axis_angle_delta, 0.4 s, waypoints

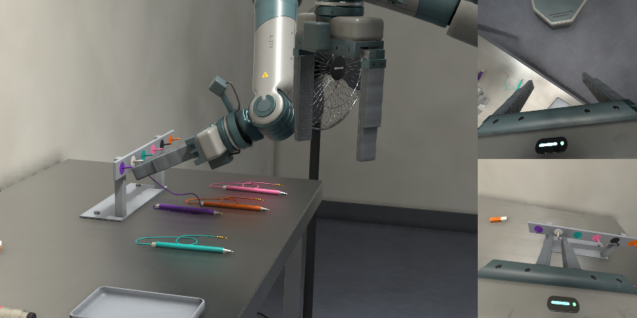R 678 -531 87, 64 -63 -44, -70 -71 0, 21. L 594 -97 216, 0 0 -100, 0 100 0, 128. Camera 1235 735 434, -50 -84 -23, -86 51 2

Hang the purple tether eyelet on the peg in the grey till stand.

right position: -1.0 1.1 0.3; rotation: -0.48 -0.87 -0.05 0.2; gripper: 3.5
left position: 0.0 0.0 0.0; rotation: -0.70 -0.71 -0.03 0.1
